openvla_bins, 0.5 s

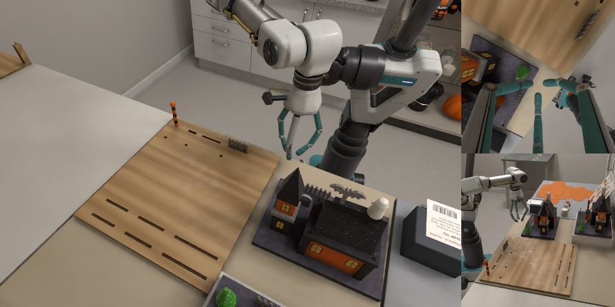R 163 -4 725, 0 72 70, 45 -62 64, 23, tips 0 -18 199, 16 9 200, -15 9 199. Base. Camera 651, 1 -68 -74

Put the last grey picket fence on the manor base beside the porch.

73 104 168 133 129 129 33 128 128 128 128 128 128 128 128 128 128 128 128
